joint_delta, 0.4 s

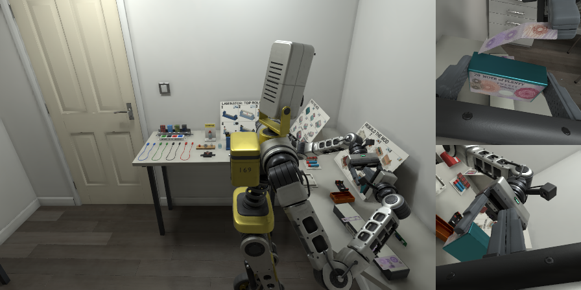R joints 24 39 -19 117 118 -57 53, 393 -60 322, 6 100 -2, 29 0 96, 0. L joints 41 23 -36 106 -94 69 -41, 431 -37 258, 4 -91 -42, -100 0 -8, 90. Torso joints 469. Base. Camera -112 -899 868, -6 89 -45, 100 4 -4

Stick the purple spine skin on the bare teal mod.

R497493490501487511502500 L500500501500501500499460 B500500500
